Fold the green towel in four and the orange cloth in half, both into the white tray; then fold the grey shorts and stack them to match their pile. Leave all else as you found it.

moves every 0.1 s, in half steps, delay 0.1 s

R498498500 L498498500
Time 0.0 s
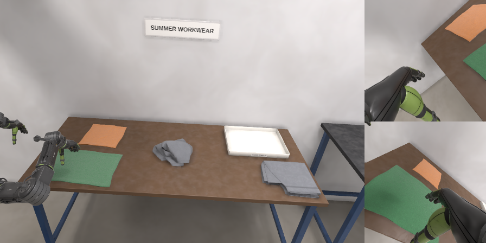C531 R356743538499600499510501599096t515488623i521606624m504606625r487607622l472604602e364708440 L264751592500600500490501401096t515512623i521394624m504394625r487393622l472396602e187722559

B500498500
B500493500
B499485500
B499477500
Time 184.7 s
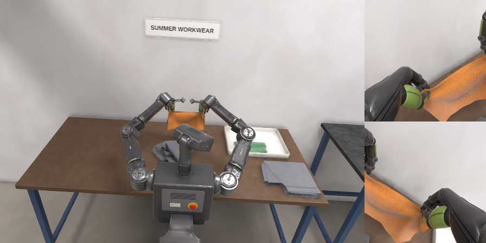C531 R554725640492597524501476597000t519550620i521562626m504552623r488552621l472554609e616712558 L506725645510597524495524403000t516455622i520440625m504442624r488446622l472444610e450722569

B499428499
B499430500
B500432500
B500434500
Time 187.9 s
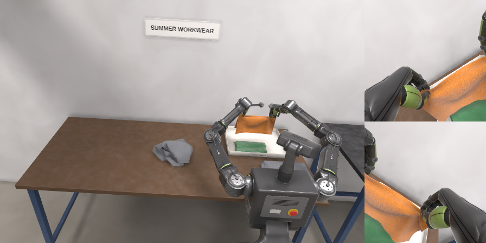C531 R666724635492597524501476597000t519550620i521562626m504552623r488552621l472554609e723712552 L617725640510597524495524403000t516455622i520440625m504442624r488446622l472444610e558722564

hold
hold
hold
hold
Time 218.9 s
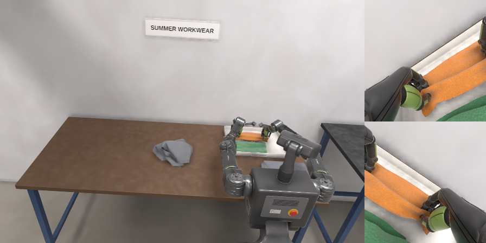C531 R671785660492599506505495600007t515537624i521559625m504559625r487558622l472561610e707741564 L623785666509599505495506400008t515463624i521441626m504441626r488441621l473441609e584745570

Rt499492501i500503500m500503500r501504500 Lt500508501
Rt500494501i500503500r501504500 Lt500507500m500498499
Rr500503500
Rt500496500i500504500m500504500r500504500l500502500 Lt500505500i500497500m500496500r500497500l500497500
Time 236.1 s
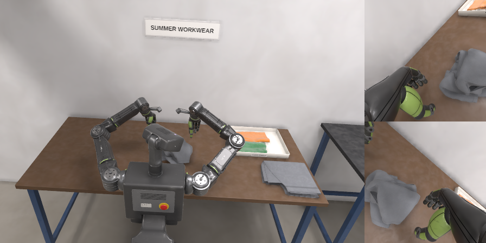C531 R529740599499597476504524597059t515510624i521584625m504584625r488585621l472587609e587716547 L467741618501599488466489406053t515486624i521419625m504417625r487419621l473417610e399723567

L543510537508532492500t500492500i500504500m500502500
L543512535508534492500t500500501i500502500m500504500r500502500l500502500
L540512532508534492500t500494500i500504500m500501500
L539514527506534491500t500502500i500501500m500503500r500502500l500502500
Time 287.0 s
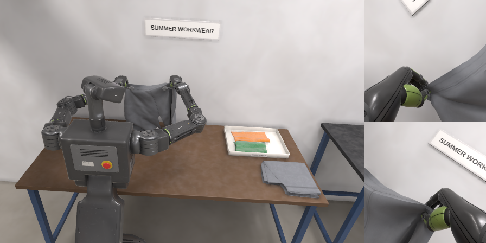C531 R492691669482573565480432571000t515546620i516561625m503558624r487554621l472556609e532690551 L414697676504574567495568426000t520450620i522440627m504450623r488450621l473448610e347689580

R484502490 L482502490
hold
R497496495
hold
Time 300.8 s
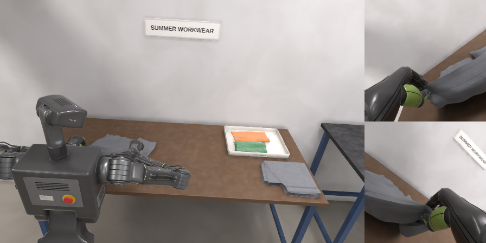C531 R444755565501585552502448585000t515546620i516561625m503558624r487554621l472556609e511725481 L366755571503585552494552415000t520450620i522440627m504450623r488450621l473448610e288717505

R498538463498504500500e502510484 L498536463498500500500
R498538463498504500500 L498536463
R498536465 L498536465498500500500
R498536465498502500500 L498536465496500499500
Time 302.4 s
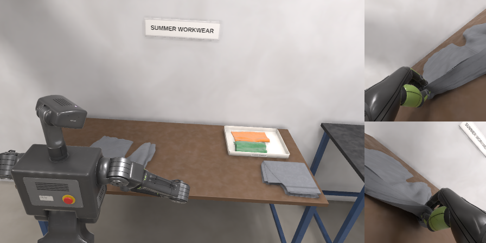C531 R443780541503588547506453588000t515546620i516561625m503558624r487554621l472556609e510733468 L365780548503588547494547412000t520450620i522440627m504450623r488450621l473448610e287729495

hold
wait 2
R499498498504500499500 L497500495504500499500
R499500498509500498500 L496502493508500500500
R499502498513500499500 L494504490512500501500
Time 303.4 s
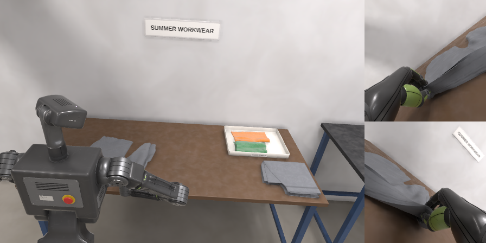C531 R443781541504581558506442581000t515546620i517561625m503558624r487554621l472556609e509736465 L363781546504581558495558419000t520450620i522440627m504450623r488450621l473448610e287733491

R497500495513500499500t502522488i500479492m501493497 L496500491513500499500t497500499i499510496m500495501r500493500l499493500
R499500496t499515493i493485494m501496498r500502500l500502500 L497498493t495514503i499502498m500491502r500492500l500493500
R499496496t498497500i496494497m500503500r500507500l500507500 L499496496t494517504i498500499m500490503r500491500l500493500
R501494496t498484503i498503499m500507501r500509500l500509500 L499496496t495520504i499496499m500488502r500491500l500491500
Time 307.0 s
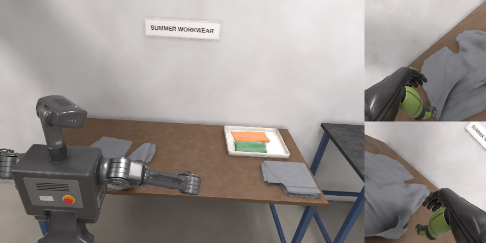C531 R453767536498593538492462592046t515516624i521578625m504577625r487578621l473580610e523713462 L372763546503596529488529405066t515494624i521412626m504413626r487412621l472410609e291723504

R530490505488484499500l500501500 L532490514479506503500t500506500i500495500m500494500r500495500l500495498
R530490505486484499500 L530492513479506503500t500507500i500494500m500494500r500494500l500494498
R528488504486484499500 L530496511477506503500t500506500i500494500m500494500r500494500l500494497e532484532
R528490504486482497500 L532502512477506503500t500506500i500494500m500494500r500494500l500494497e534484532
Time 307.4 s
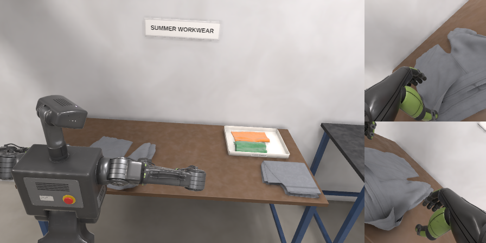C531 R459765537495596528480472594047t515516624i521578625m504578625r487578621l472581610e526702459 L379762549501599513484513402082t515502625i521405626m504405626r487405622l472404607e297720512

R527492506484480496500 L533510510479506503500t500506500i500494500m500494500r500494500l500495498
R529492509483476494500 L533528508479504503500r500495500l500497499
R527490508483474494500 L533542508479504503500t500505499i500495499m500495499r500494500l500496498
R519492506483474494500 L527550506479506503500t500503499
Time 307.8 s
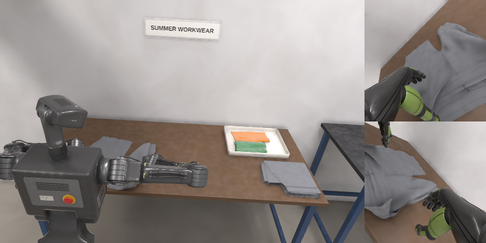C531 R466764539495599515464484592047t515516624i521578625m504578625r487578621l472581610e527696457 L387768551499600496480496402095t515508624i521398625m504399626r487397622l472399604e306720516

R509494504485476494500 L519550505481506504500
R502496500490484498500 L510546500487502501500m500499500
L503542495
L500538490
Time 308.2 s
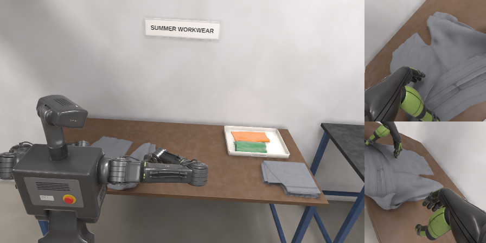C531 R467764540496600507453491588047t515516624i521578625m504578625r487578621l472581610e527695459 L390778551497599486478486404096t515511623i521396625m504396625r487395622l472397603e310724516

L501530488e505510495
L502518484
L503506478
L506500464
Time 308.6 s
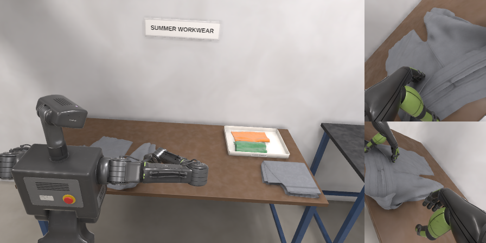C531 R467764539496600507453491588047t515516624i521578625m504578625r487578621l472581610e527695459 L390783548497599486478486403096t515511623i521396625m504396625r487395622l472397603e310726515

L508496457
L509494453
L511492453
L512488456
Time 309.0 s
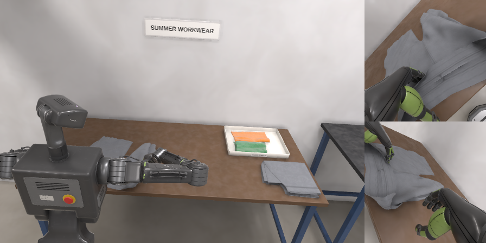C531 R467764539496600507453491588047t515516624i521578625m504578625r487578621l472581610e527695459 L393782538497599487478486403096t515511623i521396625m504396625r487395622l472397603e311729514

L515486460
L517484461
L515486460500500502500e523504507
L515492460e521504507
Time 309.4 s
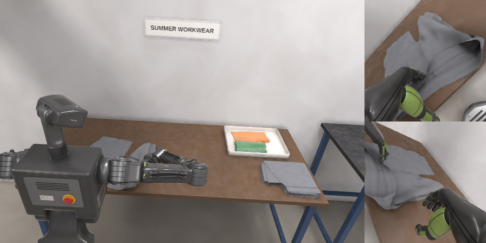C531 R467764539496600507453491588047t515516624i521578625m504578625r487578621l472581610e527695459 L396780530497599486478486403096t515511623i521396625m504396625r487395622l472397603e315731514

L515498462
L513504464
L513506464
L511504463
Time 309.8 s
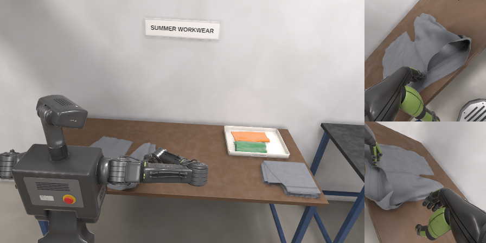C531 R467764539496600507453491588047t515516624i521578625m504578625r487578621l472581610e527695459 L400780522497599486478486403096t515511623i521396625m504396625r487395622l472397603e319733514

L509502463
L505500462
L503498462
L501494467
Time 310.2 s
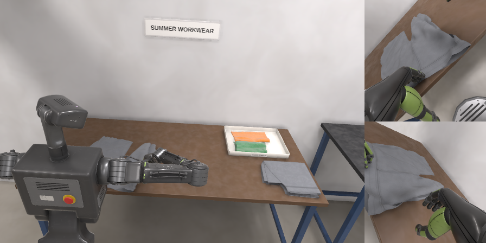C531 R467764539496600507453491588047t515516624i521578625m504578625r487578621l472581610e527695459 L402780515497599486478486403096t515511623i521396625m504396625r487395622l472397603e322737512

L499492477502500499500
L497490485507502497500
L496484489509502498500
L497478493511500498500e508494508
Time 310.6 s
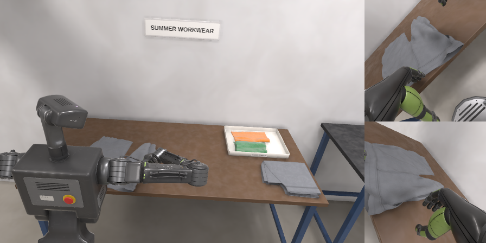C531 R467764539496600507453491588047t515516624i521578625m504578625r487578621l472581610e527695459 L402778511498600490477490403096t515511623i521396625m504396625r487395622l472397603e323737512

L497474495511500498500e510492511
L497470495509500498500e508492508
L497468495507500497500
L497470497506500499500
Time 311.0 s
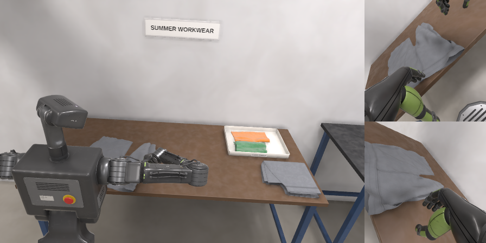C531 R467763539496600508453491588047t515516624i521578625m504578625r487578621l472581610e527695459 L402772511500600497477497403096t515511623i521396625m504396625r487395622l472397603e324736513

L495474497506500499500
L497484497
hold
L498498500
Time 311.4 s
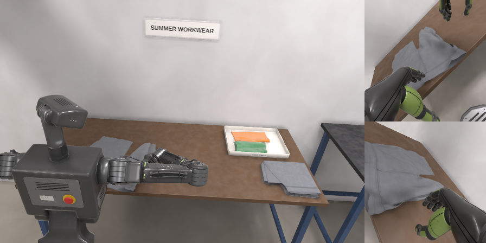C531 R467764539496600507453491588047t515516624i521578625m504578625r487578621l472581610e527695459 L401769511500600500477500403096t515511623i521396625m504396625r487395622l472397603e325735514

hold
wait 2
R496498491506500501500 L491492512t500498500i500502500m500501500r500502500l500501501
R491498484509500504500 L483486529502500499500t500497501i500504501m500503500r500504500l500502501
R489498477511498505500 L478480540t500492502l500502501
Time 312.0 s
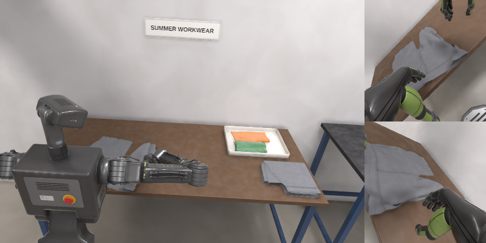C531 R466764538494599511453488587047t515516624i521578625m504578625r487578621l472581610e528694457 L400768514500600500478500403096t515509624i521398625m504397625r487397622l472398604e323734515

R489500475513498505500m500499500l500499500 L479480546t500496500i500504500m500505500r500504500
R487500474515498508500 L478478552502498500500t500491502i500504501m500502501l500502501e466468513
R486502472514498509500t500502500m501500500r501500500 L475478556t500498499i500503499m500505500r500504500l499500500e465466510
R486502472514498509500t500501500i500499500m500499500 L477478556502498499500t500493501i500503501m500503500r500503500l500504502e464470506
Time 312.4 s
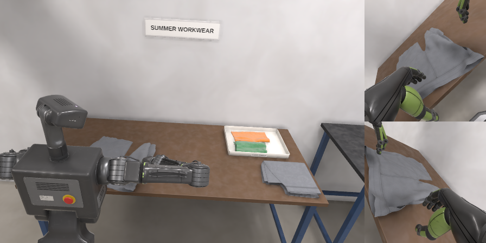C531 R464764533489597521453476585047t515516624i521578625m504578625r487578621l472580610e528691452 L395764525500600501478501402084t515501625i521403626m504401626r487401622l472400605e315727517

R486502472515498508500 L477482554t501479501i499511502m500507500e467474502
R486502474515498508500r500499500l500499500 L477482554504500499500t500501500i500501500m500501500r500504500l500504502e471476501
R485504476513496507500 L480484553t500493500i500505500m500503500r500504500l500504502e473478500
R487504476513496507500t500501500i500499500l500501500 L482486551t500508498i500496498m500503500r500504500l500501500e477478501
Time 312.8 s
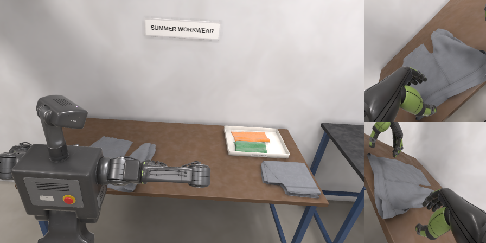C531 R461765528483594530453465581045t515517624i521577625m504577625r488578621l472579610e528689450 L391760537501600503478503402072t515494626i521408626m504406625r487406622l472404607e308722517

R487504476515498508500l500499500 L481488557502498499500i500500499m500505500r500504500l500502501e479480501
R483506476516498510500l500499500 L479490563t500504499i500501499l500503501e479478501
R480508473518498510500 L477490573502498499500t500498500i500504500m500504500r500505500l500504501
R476510470520496511500 L476490585502500499500t500497500i500504500m500503500
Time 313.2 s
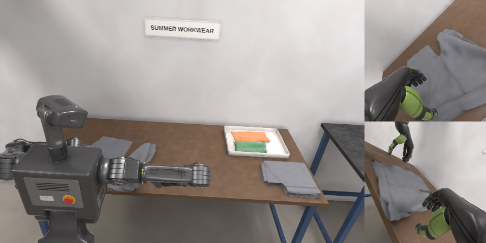C531 R458766524476588540455453576044t515517624i521576625m504577625r488577621l472579610e528690449 L387758551501600504479504402070t515496625i521410625m504411625r487411622l472409608e304717517

R472516469520496513500 L473494598t500492500i500504500r500505500l500504501
R470520468520496513500 L474494603t500500499i500502500m500502500r500502500
R472524469520496513500 L476494603t500497500i500505500m500505500r500504500l500505500e507480512
R472526471520498511500 L479494600t500497500m500505500e515480516
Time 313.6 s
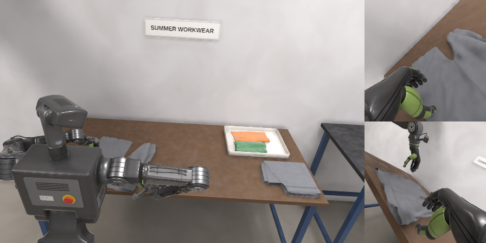C531 R452771518467579552458439567044t515517624i521576625m504577625r488577621l472579610e528697451 L381758574501600504479504402063t515492624i521414625m504414625r487415622l472414609e304713519

R473528473520498511500 L481494592t500495500i500504500m500505500r500505500l500504500e519484517
R476528480520498513500 L484496578t500496500i500504500m500504500e521490515
R480524487516496510500 L487494563502500499500t500496500m500502500r500503500l500502500e520492513
R482518496509498504500 L492496545t501484498i500509499m500505499
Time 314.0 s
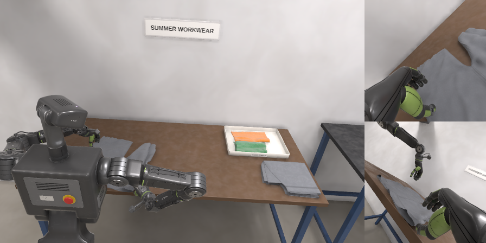C531 R447776514460568562463427557044t515517624i521576625m504577625r488577621l472579610e526708454 L378757591501600504479504402052t515487624i521420625m504420625r488420622l472418609e308711522

R484516500 L492496535t500499500i500501500m500501500l500501500
R485516503500500500500 L493498531i501500500
R487514503 L494498527t499506500i500498500m500499500r500501500
R488512506 L495498523t499502500
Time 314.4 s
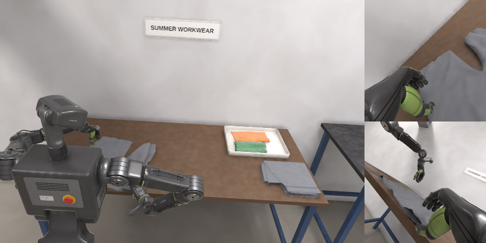C531 R444780515459567562463426556044t515517624i521576625m504577625r488577621l472579610e524713455 L377757599501600505479505402048t515484624i521422625m504421625r488421622l472419609e311710524

R490512508 L493498521m500501500l500501500
R492510508 L494498517
R493508511 L497498514
R493508511 L497496512
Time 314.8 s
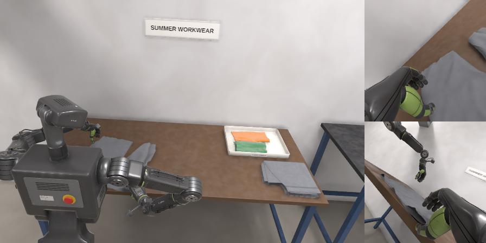C531 R443783517459567562463426556044t515517624i521576625m504577625r488577621l472579610e523716457 L376757603501600505479505402047t515484624i521422625m504422625r488421622l472420609e313709525

R495508513 L496496507
R495506513 L497498505
R497504512e495506513 L497498503t500499500i500501500r500501500
R498504510
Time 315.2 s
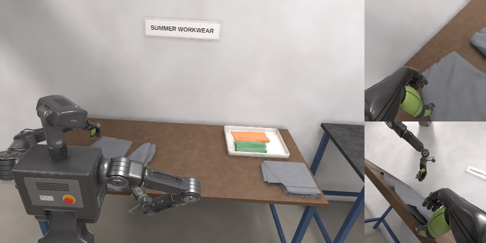C531 R442784520459567562463426556044t515517624i521576625m504577625r488577621l472579610e522718459 L376757605501600505479505402047t515484624i521422625m504422625r488421622l472420609e314709525

R498502510
hold
hold
R499498498
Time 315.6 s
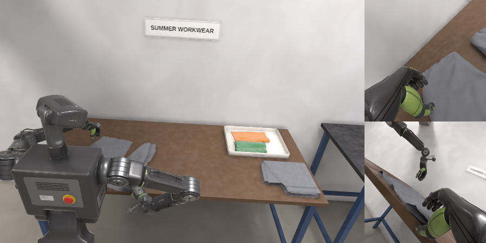C531 R442785521459567562463426556044t515517624i521576625m504577625r488577621l472579610e521718460 L376757605501600505479505402046t515484624i521423625m504422625r488422622l472420609e314709525

hold
hold
R498498500
hold
L496498499
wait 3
Rt500502500i500499500r500497500l500497500
Rt501512498i500494499m500497499
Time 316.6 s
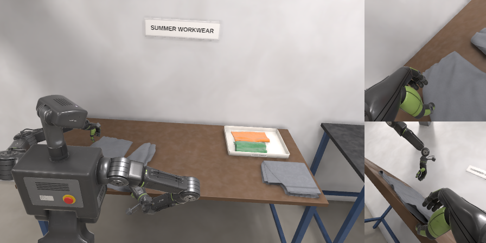C531 R442785522459567562463426556044t515518624i521576625m504577625r488577621l472578610e521718460 L375757605501600505479505402046t515484624i521423625m504422625r488422622l472420609e314709525

Rt500504500i500498500m500499500
Rt501513497i500493499m500496499r500496500l500496500
Rt500505499i500497500m500498500r500494500l500495500
Rm500498500
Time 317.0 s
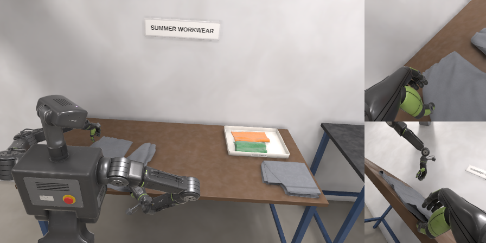C531 R442785521459567562463426556031t517525623i521569625m504573624r488572621l472573610e521718459 L375757605501600505479505402046t515484624i521423625m504422625r488422622l472420609e314709525

R498496501t499503500m500498500r500496500l500497500 L499498498
Ri500499500l500498500
Rt499504500
Ri500498500m500498500r500498500l500498500
Rt499505499
Rt499505499r500498500l500498500
Rt499506499i500499500m500499500
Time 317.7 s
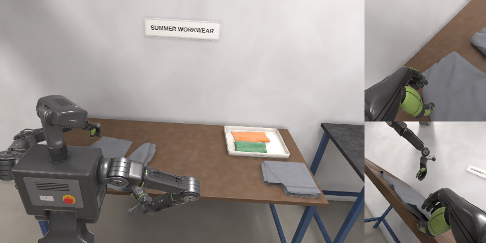C531 R442785521460567562463426557027t517526624i521567625m504569624r488565621l472568610e521718459 L375757605501600505479505402046t515484624i521423625m504422625r488422622l472420609e314709525

Ri500499500m500499500
Ri500499500r500499500l501499500
Ri500499500m500499500l501499500
Rt499506499i500499500m500499500r500499500l500498500
R497496503i500499500
Ri500499500m500499500r500499500
Rt499506499
Ri500499500
Rt499507499r500499500
Rm500499501l500499500
Ri500499500
R497494503t499508498m500498500r500499500
Ri500498500r500498500l501498500
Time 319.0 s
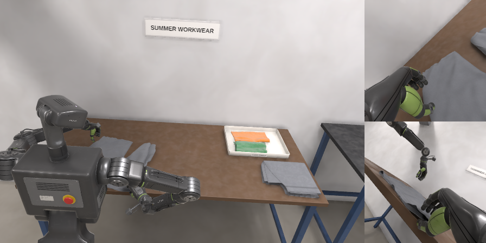C531 R442785521460568562463426557023t517527624i521564625m504567625r488563621l472565610e521718459 L375757605501600505479505402046t515484624i521423625m504422625r488422622l472420609e314709525

hold
Rm500499500
hold
R499496506t498508499
hold
Ri500499500m500499500r500499500
Rt498508498l500499500
Rt498509498i500498500m500498500r500498500
Rl500498500
R497494503
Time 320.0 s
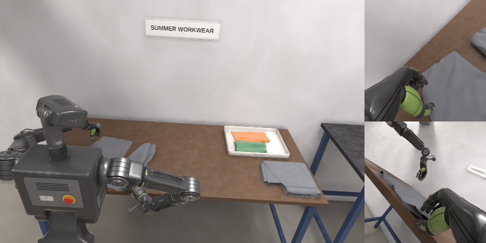C531 R442785521459568561463426557019t518528625i521561625m504563625r488559621l473562610e521718459 L375757605501600505479505402046t515484624i521423625m504422625r488422622l472420609e314709525

R498494500t498509498m500499500
R497494497t498509498i500499500r500499500
R497494497m500499500l500499500
Rt499506499i500499500m500499500
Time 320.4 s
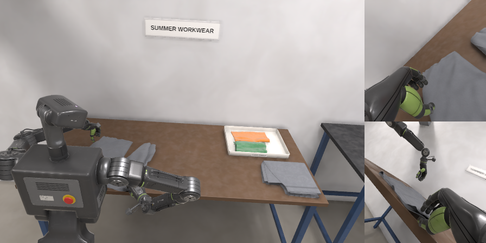C531 R442784521460567562463426556010t516536623i521560625m504562625r488558621l473561610e521718459 L375757605501600505479505402046t515484624i521423625m504422625r488422622l472420609e314709525

R499494498t500504499i500498499m500498500r500499500l500499500
R498494500t500505499i500497499l500499500
R498494501t500505498i500497499m500498499r500498500l500498500
Rt500505498i500497499m500498499
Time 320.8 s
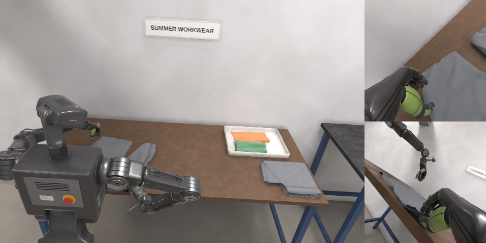C531 R442784521459567562463426556003t516541622i521558624m504560625r488557621l473559610e522717459 L375757605501600505479505402046t515484624i521423625m504422625r488422622l472420609e314709525

Rt500505498i500496499m500498499
Rt500506498m500498500
Rt500507498i499495499
Rt501508498m500498500
Rt501509497i499493498m500498499r500499500l500499500
Rt501511496i500492497m500497499r500498500l500498500
Ri500491497m500497499
hold
R498496500497500497500t501511495
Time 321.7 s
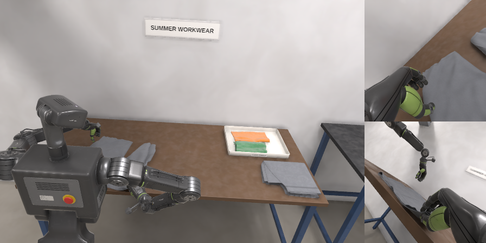C531 R442783521459567562463426556000t516543622i521557625m504557624r488554621l473556610e522717459 L375757605501600505479505402046t515484624i521423625m504422625r488422622l472420609e314709525

R498492501491498494500r500499500l500499500
R499488504488496491500m501497499
R499486504486494489500
R499486504484494488500
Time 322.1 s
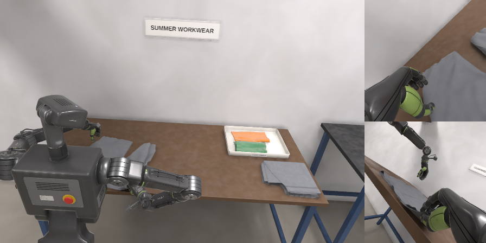C531 R442782522462573557459432560000t516543622i521557625m504556624r488554621l472555610e523713459 L375757605501600505479505402046t515484624i521423625m504422625r488422622l472420609e314709525

R499484506482494488500
R499484506481494485500
R499486506479494485500
R499486506481490483500
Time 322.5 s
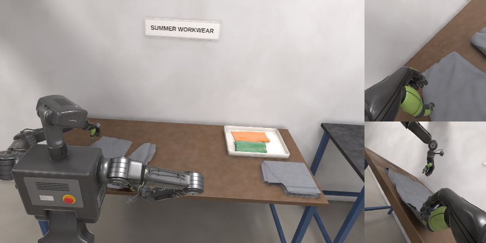C531 R442780523467584544450445567000t516543622i521557625m505556624r488553621l472555610e525708459 L375757605501600505479505402046t515484624i521423625m504422625r488422622l472420609e314709525

R497486505483486484500
R497486505484484482500
R497486505485482484500
R497488505485482484500t501512495i499491497
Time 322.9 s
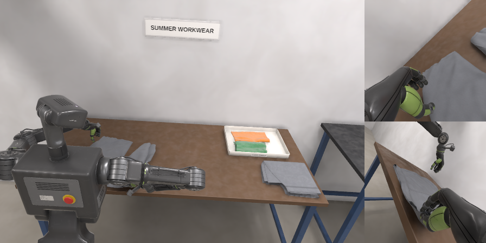C531 R442778524474592530437461567000t516543622i521557625m505556624r488553621l472555610e526702462 L375757605501600505479505402046t515484624i521423625m504422625r488422622l472420609e314709525

R497490505485484484500t501512496
R495488505487484485500
R495490503487484485500r500499500
R495492503487486485500i500490497m500497499l500499500e487454556
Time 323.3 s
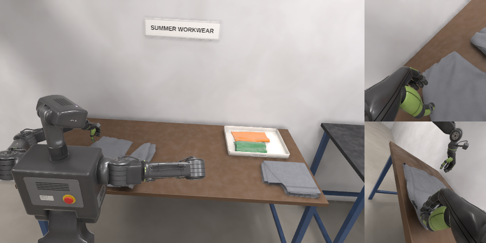C531 R441776524481597517425474561000t516543622i520558625m505556624r488553621l472555610e525694473 L375757605501600505479505402046t515484624i521423625m504422625r488422622l472420609e314709525

R497492503489488485500t501512495e483456554
R498494501491490488500m500496499e482460549
R498494501492490490500t501513495i500489496r500499500
R498496501493494494500e485474531
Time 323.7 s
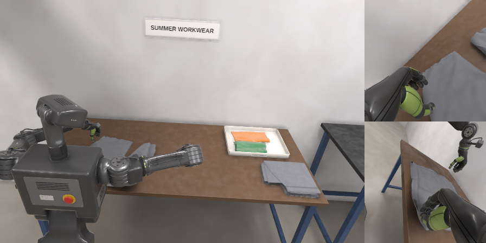C531 R442775525489599508418487556000t516543623i521557625m504556624r488552621l472554610e521685482 L375757605501600505479505402046t515484624i521423625m504422625r488422622l472420609e314709525

R498496500497498497500l500499500
hold
Rm500496498
hold
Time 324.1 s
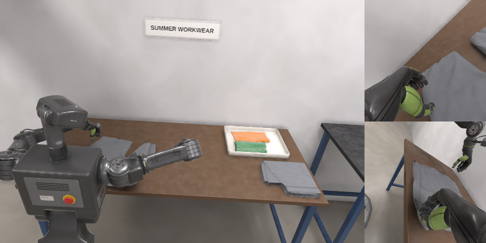C531 R442775525491599506417489554000t516543623i522557625m504556625r488552621l472553610e521684484 L375757605501600505479505402046t515484624i521423625m504422625r488422622l472420609e314709525

hold
L499496498
hold
R499496498e498498501 Le500504502
Re499502498 Le499510504
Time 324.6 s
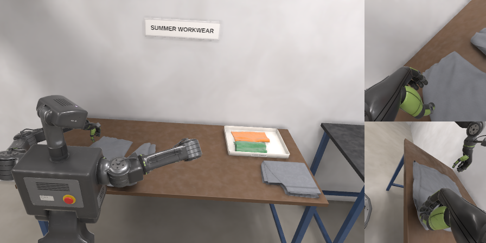C531 R442775525491599506417489554000t516543623i522557625m504556624r488552621l472553610e520683484 L375757605501600505479505402046t515484624i521423625m504422625r488422622l472420609e314709525

Re502510492 Le499516504
Re505516487 Le499516504
Re506520485 Le499518504
R498496500e506524483 Le501520504
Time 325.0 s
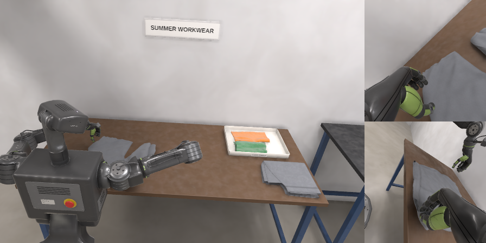C531 R442775525491599506417489554000t516543623i522557625m504556624r488552621l472553610e522687480 L375757605501600505479505402046t515484624i521423625m504422625r488422622l472420609e313713526

Re506526481 Le501520504
Re506526481 Le501520504
Re504526482 Le501522504
Re504526482 Le501522504
